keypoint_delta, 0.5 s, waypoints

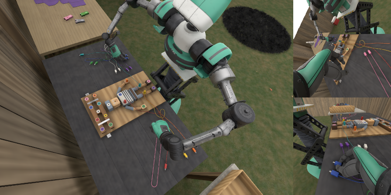R -76 929 855, 60 79 12, 20 -1 -98, 1, tips 23 35 124, 20 58 125, 5 43 115, -9 33 67, -20 34 60. L 136 706 176, -21 98 0, 4 0 -100, 9, tips 21 -30 124, 21 -63 125, 5 -44 116, -9 -33 67, -20 -34 60. Base. Camera 928, 11 88 46, 99 -12 0

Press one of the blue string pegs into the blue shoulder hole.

R523424450452524513458524525t502508499i500493497m500502502r500500500l501500500 L500500500500500496500500505t500500500i500500500m500500500r500500501l501500500 B500500500
